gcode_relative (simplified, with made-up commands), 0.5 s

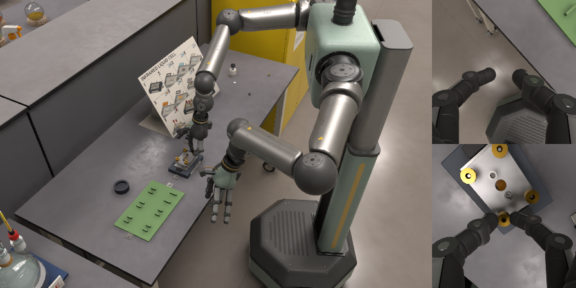R 537 76 68, 18 6 -98, 56 -83 5, 11, tips 0 -15 145, 23 91 138, 0 13 147, -23 91 138. L 446 374 134, 40 15 -90, 34 -94 -1, 17, tips 0 18 145, 23 -102 129, 0 -17 146, -23 -102 129. Base. Camera 368 1210 1146, 5 -74 -67, -100 -7 0

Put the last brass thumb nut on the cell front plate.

T1 G91 G1 X-0.1 Y-0.3 Z-6.4 A0.0 B0.0 C0.0 S0.0
T2 G91 G1 X0.0 Y0.0 Z0.0 A0.0 B0.0 C0.0 S17.6
